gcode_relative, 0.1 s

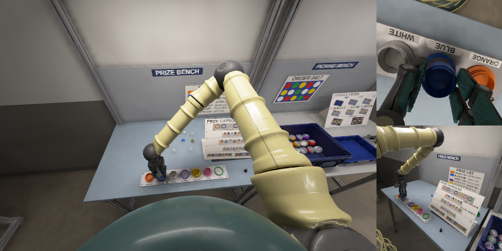R 488 103 68, -1 0 -100, 7 100 0, 44. Base. Camera 130 -14 827, 69 -12 -71, -17 -99 0

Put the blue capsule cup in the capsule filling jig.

G91 G1 X0.4 Y0.0 Z-8.5 A0.0 B0.0 C0.0 S41.8
